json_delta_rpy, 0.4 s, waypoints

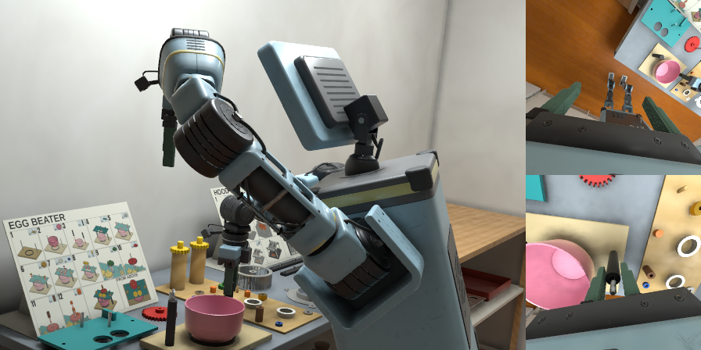R 418 -302 933, 1 1 -100, 0 -100 -1, 26. L 406 161 1332, 0 0 -100, 0 -100 0, 110. Base. Camera -104 1510 1544, 24 -96 -16, -96 -26 9

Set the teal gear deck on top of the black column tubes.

{"right": {"position": {"x": 0.0, "y": 0.1, "z": 7.0}, "grip": 0.32}, "left": {"position": {"x": -0.3, "y": 0.0, "z": 0.0}}, "base": {"forward": 0.0, "left": 0.2, "turn_left": 0.0}}
